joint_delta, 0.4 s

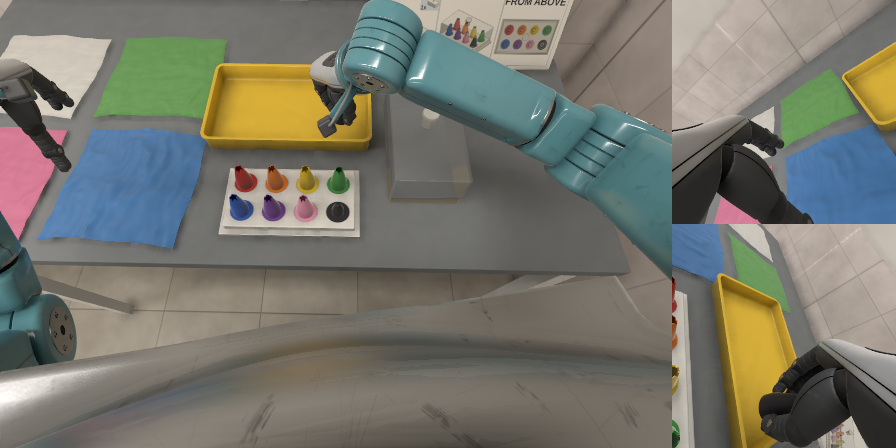R joints 57 25 -62 108 26 -85 34, 514 -75 123, 11 -18 -98, 89 45 1, 23, tips 15 25 124, 21 64 125, 4 62 125. L joints 29 19 6 122 14 -109 12, 482 330 182, 0 0 -100, -98 -19 0, 96, tips 15 12 123, 21 -106 124, 4 -106 125. Torso joints 334. Base. Head -9 66. Camera 118 -9 547, 40 -6 -91, -15 -99 0

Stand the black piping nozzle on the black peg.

R463517465657475420548485t501509498i500493498m500498499 L501500500500500498500500 T499 B500500500 E500500
